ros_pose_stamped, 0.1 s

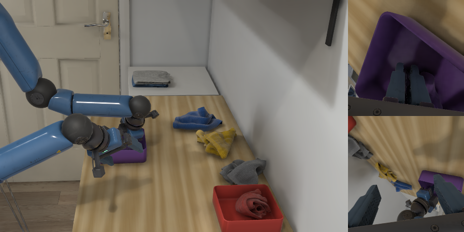R 496 -48 952, 50 56 -66, -85 16 -51, 89. L 505 282 809, -20 49 -85, 32 -79 -53, 11. Base. Camera 501 -1135 1590, 11 90 -43, 99 -11 3
right_pose: {position: {x: 0.4965, y: -0.0480, z: 0.9518}, orientation: {x: -0.646, y: 0.642, z: 0.021, w: 0.412}}
right_gripper: {position: 0.0893}
left_pose: {position: {x: 0.5050, y: 0.2819, z: 0.8093}, orientation: {x: -0.944, y: -0.185, z: 0.051, w: 0.268}}
left_gripper: {position: 0.0111}
base: {forward: 0.0000, left: 0.0000, turn_left: 0.000}

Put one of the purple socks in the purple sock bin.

right_pose: {position: {x: 0.4964, y: -0.0480, z: 0.9518}, orientation: {x: -0.646, y: 0.642, z: 0.021, w: 0.412}}
left_pose: {position: {x: 0.5058, y: 0.2710, z: 0.8061}, orientation: {x: -0.958, y: -0.186, z: 0.040, w: 0.214}}
left_gripper: {position: 0.0081}
base: {forward: 0.0000, left: 0.0001, turn_left: 0.000}
